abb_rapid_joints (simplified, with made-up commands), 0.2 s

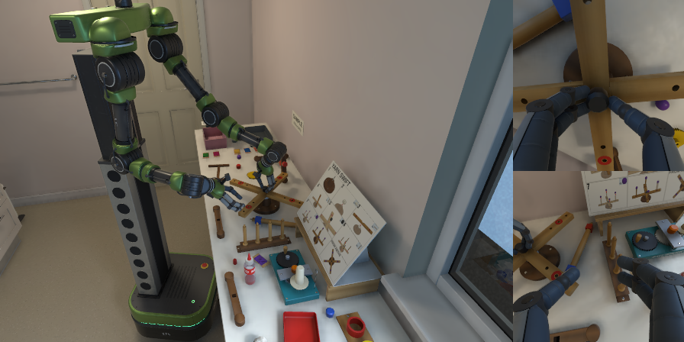R joints 24 -19 113 60 -86 34, 469 -222 210, 75 16 -64, 21 -98 0, 49, tips 0 -34 146, 12 32 146, -12 32 146. L joints -23 36 39 -10 -114 -15, 555 39 110, 1 1 -100, -80 60 0, 20, tips 0 20 144, 12 -19 147, -12 -16 146. Torso joints 837. Base. Camera 665 -1276 996, -10 85 -51, 99 10 -2
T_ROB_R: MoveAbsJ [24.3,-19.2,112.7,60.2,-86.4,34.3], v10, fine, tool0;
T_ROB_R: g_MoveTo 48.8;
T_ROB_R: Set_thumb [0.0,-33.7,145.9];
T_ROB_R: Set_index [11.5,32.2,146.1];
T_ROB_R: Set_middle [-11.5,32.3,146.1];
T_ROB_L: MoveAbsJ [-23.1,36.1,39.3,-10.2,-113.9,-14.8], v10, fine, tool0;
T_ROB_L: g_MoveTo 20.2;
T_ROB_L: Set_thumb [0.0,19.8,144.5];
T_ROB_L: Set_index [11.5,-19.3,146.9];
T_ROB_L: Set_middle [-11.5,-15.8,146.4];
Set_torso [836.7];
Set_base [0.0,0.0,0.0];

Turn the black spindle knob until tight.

T_ROB_R: g_MoveTo 48.9;
T_ROB_R: Set_thumb [0.0,-33.6,145.9];
T_ROB_R: Set_index [11.5,32.3,146.0];
T_ROB_R: Set_middle [-11.5,32.4,146.1];
T_ROB_L: MoveAbsJ [-23.1,35.8,39.8,-10.2,-113.9,-15.0], v10, fine, tool0;
T_ROB_L: g_MoveTo 23.8;
T_ROB_L: Set_thumb [0.0,22.3,144.4];
T_ROB_L: Set_index [11.5,-21.3,146.9];
T_ROB_L: Set_middle [-11.5,-18.3,146.4];
Set_base [0.1,0.1,0.0];
